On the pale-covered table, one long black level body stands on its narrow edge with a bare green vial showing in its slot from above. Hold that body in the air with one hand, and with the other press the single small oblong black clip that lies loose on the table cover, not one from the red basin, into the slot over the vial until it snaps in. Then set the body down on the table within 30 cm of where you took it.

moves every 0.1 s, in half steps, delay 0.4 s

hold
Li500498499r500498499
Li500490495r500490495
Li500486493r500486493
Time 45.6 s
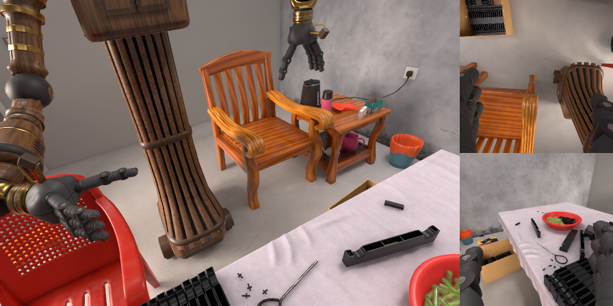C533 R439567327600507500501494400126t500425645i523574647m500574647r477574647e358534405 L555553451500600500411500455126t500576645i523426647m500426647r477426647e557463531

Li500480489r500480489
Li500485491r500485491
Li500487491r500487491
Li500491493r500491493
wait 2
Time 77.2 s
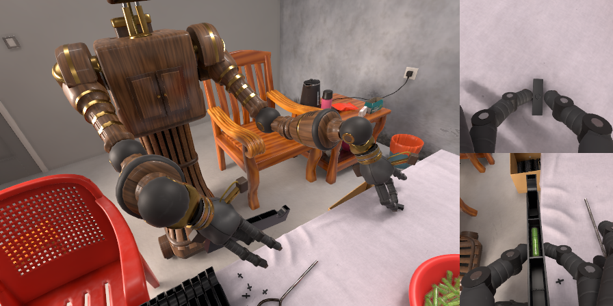C533 R498605334551578537553505415010t500485644i523578645m500512646r477578645e421580381 L601626364545584470445500417011t500517646i523401633m500489647r477401633e527596451

L499470502500508500500t500493497i500504503m500509496r500504503
L493458500500522500500t500494498i500505504m500508497r500505504
L483464500500538500500t500496499m500506499
L478478499500550500500i500503502r500503502
L480488501500554500500i500501500m500506498r500501500
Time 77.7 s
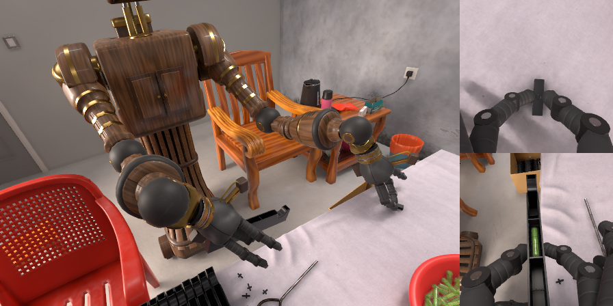C533 R498605334551578537553505415010t500485644i523578645m500512646r477578645e421580381 L601623365544584468442500418008t500516645i523403634m500491646r477403634e528596451

L481492499500552500500
L481494499500552500500t500495498i500502501m500507497r500502501
L480496501500554500500t500494498i500504503m500508497r500504503
L478498499499554502500i500506504m500509496r500506504
L481498499499552502500t500493498i500506504r500506504
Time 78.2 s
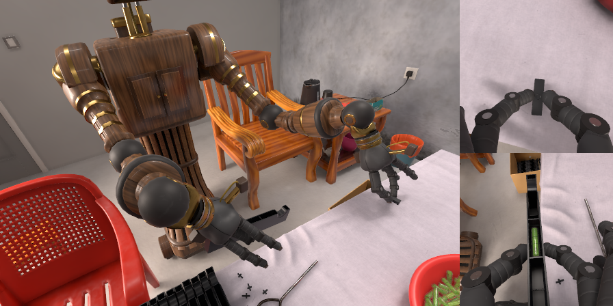C533 R498605334551578537553505415010t500485644i523578645m500512646r477578645e421580381 L596618364529584454415500447008t500516645i523407637m500490647r477407637e533596458

L481500496500552500500
L480500498500552500500i500504502r500504502
L480502498500552500500
L481504499500554500500
L481504496500554500500i500502501m500505498r500502501
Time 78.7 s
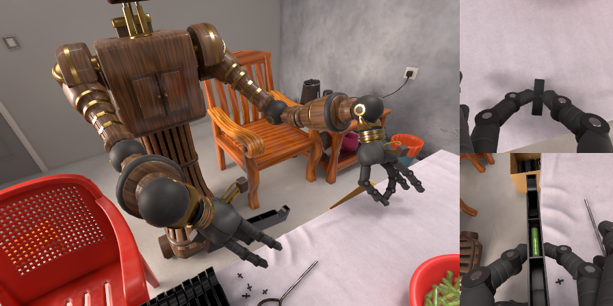C533 R498605334551578536553505415010t500485644i523578645m500512646r477578645e421580381 L589617363500584445400500500007t500516645i523413641m500491647r477413641e538592459

L481506496500550500500t500497499m500504499
L485506497500536500500t500497501i500481487m500499502r500481487
L493504500
Lt500496500
Lt500499500
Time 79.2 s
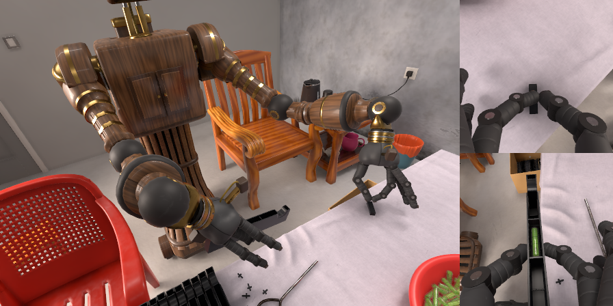C533 R498605334551578536553505415010t500485644i523578645m500512646r477578645e421580381 L584618363476584451410500544000t500511644i523417642m500497644r477417642e540583452

Lt500496498i500499499m500505498r500499499
L500494500507498497500t500499499m500502499
L503488502515494493500t500506500m500493500
L505488503523488489500t500512500i500499499m500485500r500499499
L508490503533484484500t500513500m500484500
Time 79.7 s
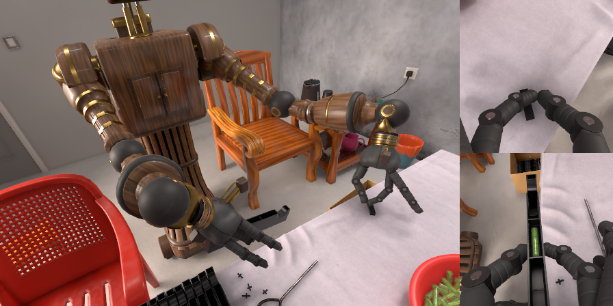C533 R498605334551578537553505415010t500485644i523578645m500512646r477578645e421580381 L583619363470584454416500554000t500510645i523398630m500495647r477398630e540581450

L508494503540480482500
L508494503540480482500
L508496503534484483500
L506498502530486485500
L503500502524488487500
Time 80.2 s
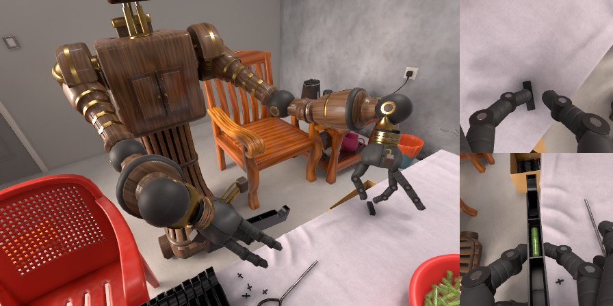C533 R498605334551578536553505415010t500485644i523578645m500512646r477578645e421580381 L585617364485595474410497543023t500521645i523398629m500480646r477398629e537577442

L503498502517492490500
L503498502511496495500
hold
hold
hold
